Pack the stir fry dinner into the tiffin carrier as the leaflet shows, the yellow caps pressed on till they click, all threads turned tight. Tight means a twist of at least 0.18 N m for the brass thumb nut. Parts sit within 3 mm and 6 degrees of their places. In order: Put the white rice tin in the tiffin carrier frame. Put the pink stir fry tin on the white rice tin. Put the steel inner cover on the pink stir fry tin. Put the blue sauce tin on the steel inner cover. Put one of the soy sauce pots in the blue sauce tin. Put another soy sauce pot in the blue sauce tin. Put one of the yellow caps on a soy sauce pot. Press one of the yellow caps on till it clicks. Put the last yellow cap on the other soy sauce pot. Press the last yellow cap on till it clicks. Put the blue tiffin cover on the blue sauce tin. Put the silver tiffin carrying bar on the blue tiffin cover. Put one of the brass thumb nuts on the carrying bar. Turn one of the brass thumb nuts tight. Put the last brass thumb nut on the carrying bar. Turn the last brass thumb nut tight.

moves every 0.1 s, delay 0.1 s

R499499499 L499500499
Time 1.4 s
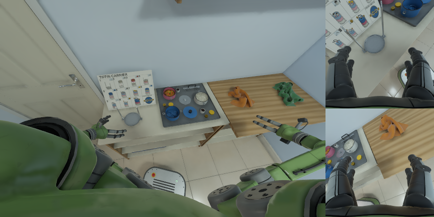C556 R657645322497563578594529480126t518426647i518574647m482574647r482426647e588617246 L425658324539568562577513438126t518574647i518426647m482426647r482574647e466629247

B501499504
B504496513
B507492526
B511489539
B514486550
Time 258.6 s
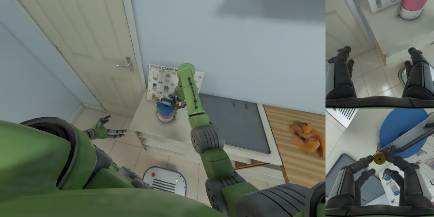C556 R528642356500600500441500581026t519480647i518521647m482519646r482481646e542600283 L426657324539568562577513438126t518574647i518426647m482426647r482574647e468614246

R503500494500536500500t500508497i500489496m500490496r500510496
R503499491501552500500t500509496i500489496m500490496r500510496
R502499490501557500500t500510496i500488496m500492497r500508497
R500499490500557500500t500510497i500488496m500495499
R498499491500557501500e501491491
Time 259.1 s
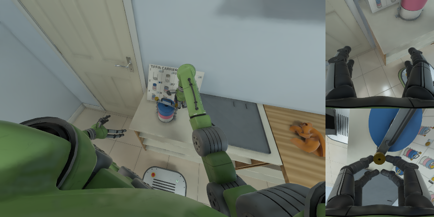C556 R529642353501600500511499599023t519481646i518519646m482508642r482492642e543595279 L425657324539568562577513438126t518574647i518426647m482426647r482574647e468614246

R496499492500558501500i500487496m500499500e500496493
R495499492500558500500e499498495
R494499494500557500500i500489496r500501500e498499497
R492500496501557500500t500509497i500490497m500501500r500500501e497497497 Le500501500
R494499497501545500500t500504498i500495498e498497498
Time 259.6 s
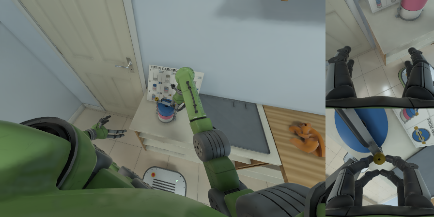C556 R527644350500600500588500548023t518480647i518519646m482507642r482493642e543595276 L425658324539568562577512438126t518574647i518426647m482426647r482574647e468615247

R497499499500522500500t501500500i500499500m500499500r500500499e499497500 Le500501500
R502499500500492500500t500499500i500501500m500501500r500499499
R506499501500464500500t500499500i500501500r500498500
R508500502500448500500t500498500i500502500m500503500r500497500
R508499504500443500500t500497500i500503500m500503500r500497500
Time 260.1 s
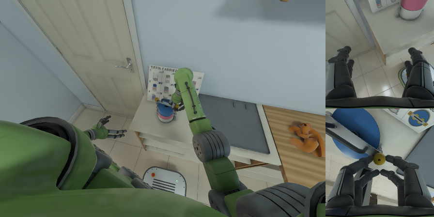C556 R527644350501600500591499542027t518478647i518521646m482508642r482491642e543597276 L426659324539568562577512438126t518574647i518426647m482426647r482574647e468615246

R507499505500442500500t500496500i500503500m500504501r500496501e501512509 Le500499500
R506499506500443500500t500498500m500509502r500492502
R504500507500443500500m500511503r500490503
R501499507500443499500t500501500i500501500m500510503r500490503
R499500507500443499500t500505500i500495500m500501502r500499503
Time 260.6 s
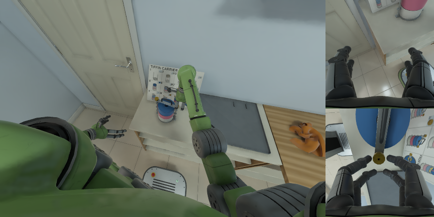C556 R529643354500600500505500600033t518475647i518524646m482519645r482482645e543600281 L425657324539568562577513438126t518574647i518426647m482426647r482574647e468614246

R497499507500443500500t500505500i500495500
R497499505500456500500t500505500e498500508
R499499502500478500500t500503499i500497499m500497499r500503499e499497503 Le500502500
R502500497500507500500t500506498i500493498m500493498r500507497
R503499494501536500500t500509497i500488496m500489496r500511495
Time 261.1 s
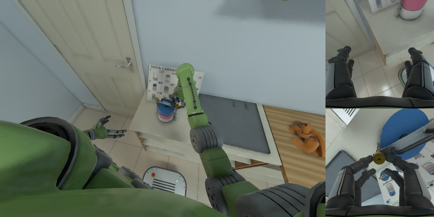C556 R528643357500600500437500578025t519479647i518520647m482518646r482482647e542601284 L425658324539568562577513438126t518574647i518426647m482426647r482574647e468614246

R503499491501553500500t500509497i500487496r500510496
R502499490500557501500t500510497i500486496m500492498r500508498
R500499490500557501500m500496499r500504499
R498499490500558500500i500488496m500499500r500501500e500493491
R496499491500558500500t500507498i500491497m500502501r500498501e499497494
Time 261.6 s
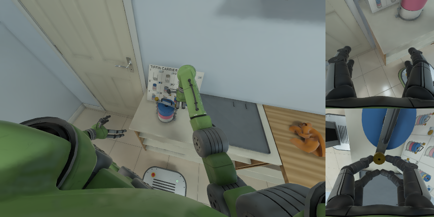C556 R529643352500600500532500595023t518480647i518519647m482507643r482493643e543596278 L425657324539568562577513438126t518574647i518426647m482426647r482574647e468614246

R495500493500557500500t500505499i500493498m500504502r500496502e499495494 Le500500500
R493500494500557500500t500504499i500495498m500505502r500494502e498495495 Le500502500
R492500495500557500500i500497499m500506502r500494502e497499497
R494500497501545500500t500503499i500497499m500505501r500495501
R497499499500522500500i500497499m500504501
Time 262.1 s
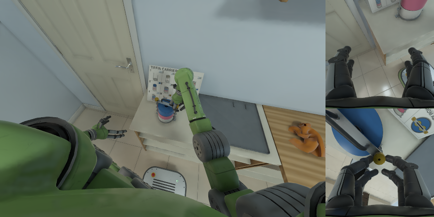C555 R526644350500600500596500528024t518480647i518520647m482512645r482488645e542596276 L426659324539568562577512438126t518574647i518426647m482426647r482574647e468616247

R500499499500506500500
Rt501505498i500493498m500497499r500503499
Rt501508497i500489496m500493497r500507498
Rt500504499i500495499m500497499r500503499
R501500500500499501500t499500500i500501500m500503501r500497501
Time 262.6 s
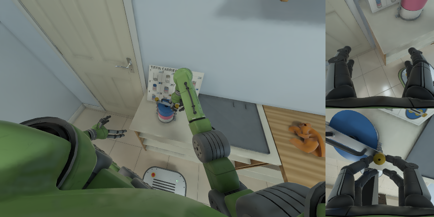C556 R525644349501600500600499508023t518480647i518519646m482511644r482489644e542595275 L426658324539568562577512438126t518574647i518426647m482426647r482574647e468616246

R503500500500486501500t499499500i500502500m500506502r500494501
R506499501500464500500t500498500i500502500m500506501r500494501
R508500502500448500500t500497500i500503500m500505501r500496501
R508499504500443500500t500497500i500503500m500504500r500496500e502513507 Le500499500
R507499505500442500500t500497500i500503500m500505500r500495500e501513509 Le500498500
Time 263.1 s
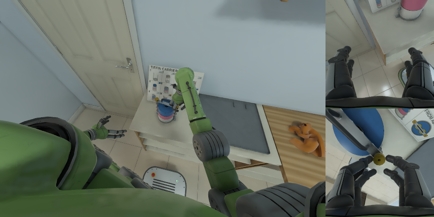C556 R527644350500600500579500561030t518477647i518522647m482518646r482483645e543598277 L426658324539568562577513438126t518574647i518426647m482426647r482574647e468615246

R505499506500442500500m500505501r500494501
R503499507500443500500t501500500m500504501r500495501
R501500508500443500500
R500500508501443500500t501506500i500495500m500495500r500504501
R498499507501443500500m500495500r500504501e498500507
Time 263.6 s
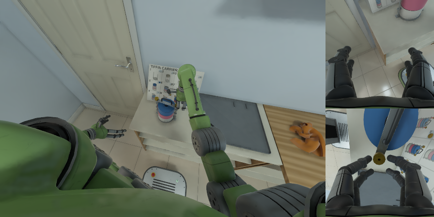C556 R529643355500600500483500599033t518475647i518525647m482523647r482477646e543601282 L425657324539568562577513438126t518574647i518426647m482426647r482574647e468614246

R497499504500456500500t500505500i500495500r500505500e499495503 Le500502500
R498499501500479500500t500503499i500498499m500498499r500502499e499500504 Le500502500
R501500498500507500500t500506497i500493497m500494497r500506497
R503499495500535500500t500509497i500488496m500489496r500511496
R504499491500552500500t500509496i500488496r500510496
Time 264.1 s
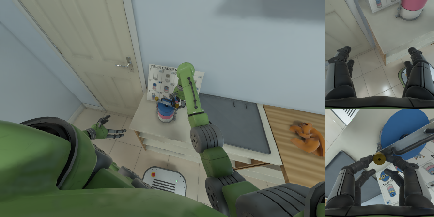C556 R529643356500600500449500586024t519480647i518520646m482515645r482484645e543599283 L425657324539568562577512438126t518574647i518426647m482426647r482574647e468614246

R502499490501558500500t500510497m500492498r500508498
R500499490500558500500t500510497i500488496m500496499e501492489
R498499491500557500500r500502500e500494493
R496499492500558500500m500499500r500501500e500493492 Le500504500
R495499492500558500500t500508498i500492498m500502501r500498501e499493493
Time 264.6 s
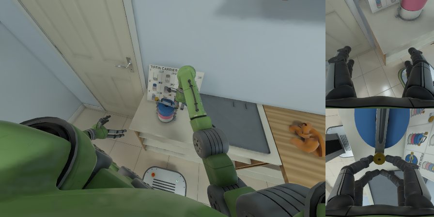C556 R528644352500600500551500586023t519480647i518519646m482507643r482493643e543597277 L425658324539568562577512438126t518574647i518426647m482426647r482574647e468615247

R493499494500558500500t500506498i500494498m500504501r500496501
R492499496500557500500t500505499i500496499m500506502r500494502e498497497
R494499497500544500500t500503499i500498499m500502500r500498500e498502499
R498499499500522500500t501500500i500499500m500497499r500503499
R502499500500493500500t500499500i500500499m500497499r500503499
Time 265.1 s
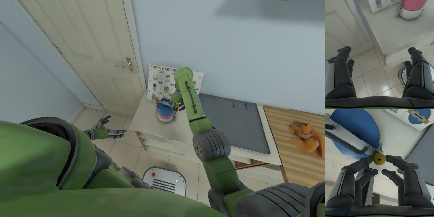C556 R525644350500600500599500514024t518480647i518520646m482512644r482488644e542595276 L426658324539568562577512438126t518574647i518426647m482426647r482574647e468616247

R506500501500464500500t500498500i500501500m500499500r500501500
R508500502500448500500t500498500i500502500m500502500r500498500
R508499503500443500500t500497500i500503500m500503500r500497500
R507499505500442501500t500496499i500505500m500510501r500490501
R505500506500442501500t500498499i500503500m500511502r500489502
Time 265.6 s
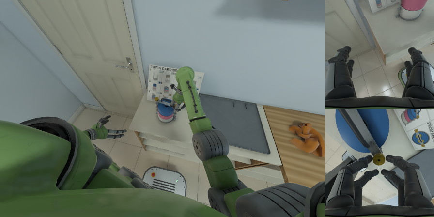C556 R528644351500600500572500569029t519477647i518522646m482511643r482489643e543597277 L425658324539568562577512438126t518574647i518426647m482426647r482574647e468615246

R503500507501443500500m500510503r500490503
R502499508501443500500t500501500m500507502r500493502
R499499508500443500500t500504500i500496500m500498501r500502501
R498499507500443500500t500504500
R497499505500455500500t500504500
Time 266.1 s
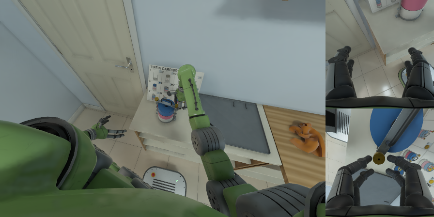C556 R529644356500600500463500593030t519477646i518523646m482521646r482479646e542602283 L425658324539568562577513438126t518574647i518426647m482426647r482574647e468615246

R498499501501478500500t500504500i500496500
R501500497501508500500t500503499i500497499m500497499r500504499
R503499494500536500500t500505498i500492497m500492497r500508497
R504499491500553500500t500508497i500488496m500488496r500512496
R502499490500557500500t500508497
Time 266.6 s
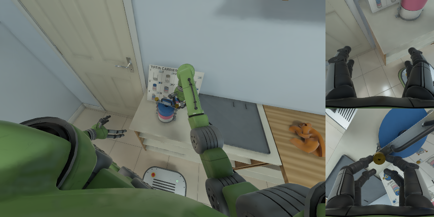C556 R529644356500600500457500590024t518479646i518520646m482516645r482485645e542601283 L425658324539568562577512438126t518574647i518426647m482426647r482574647e468615246

R500499490500557500500t500509497m500493498r500506498e501493491
R498499490500558500500t500510497i500488496r500503499
R496499491500558500500
R495499492500557500500e499493494
R493499494500557500500e498495495 Le500501500
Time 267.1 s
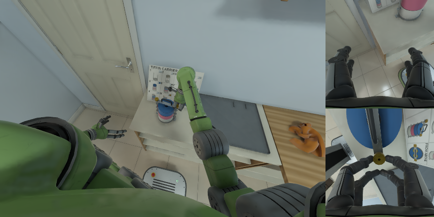C556 R528644351500600500560500580023t518480646i518519646m482507642r482493643e543597277 L425658324539568562577512438126t518574647i518426647m482426647r482574647e468616246

R492499496500558500500
R494499498500545500500e498496499
R497499499501522500500
hold
hold
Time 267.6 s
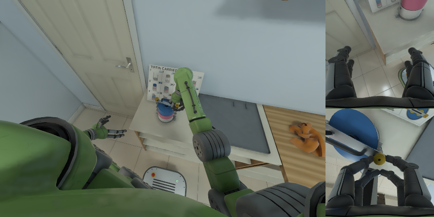C556 R525644349500600500600500509023t518481646i518519646m482507643r482493643e542594275 L426658324539568562577512438126t518574647i518426647m482426647r482574647e468616247

Rt500508498i500489497m500499500r500501500
Rt500505498i500493498
Rt500501500i500498500m500499500r500501500
R502499500500492501500t500499500i500501500m500501500r500499500
R505499501500470501500t500499500i500501500
R508499503500451500500t500498500i500502500m500502500r500498500
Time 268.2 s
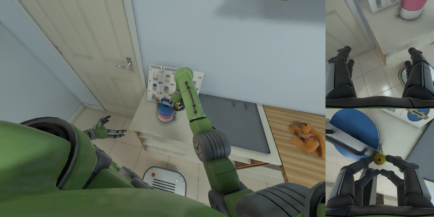C556 R526644350499600500596501528026t518479647i518521646m482508643r482492643e543595276 L426658324539568562577512438126t518574647i518426647m482426647r482574647e468616246

R508499503500444500500t500498500i500502500m500503500r500497500
R507499504500443500500t500496499i500503499m500504500r500496500
R506500506501442500500i500501499m500504500r500496500
R504499507501442500500t500499500i500501500m500510502r500490502
R502500507500443500500i500501501m500511503r500489503
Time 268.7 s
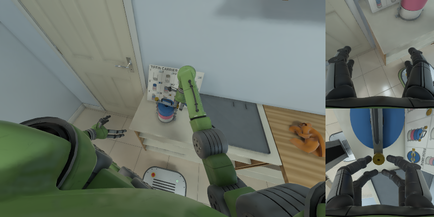C556 R529644353499600500532500595032t518475646i518523645m482512643r482488643e543598279 L425658324539568562577512438126t518574647i518426647m482426647r482574647e468616246

R500499508500443500500t500502501i500498501m500505503r500496503
R498499507501443500500t501504501i500496501m500500502
R497499506501450500500t501505500
R498500502500471500500t500503500i500499500m500501500r500499500
R500499499500498500500t500504498i500494498m500495498r500505498
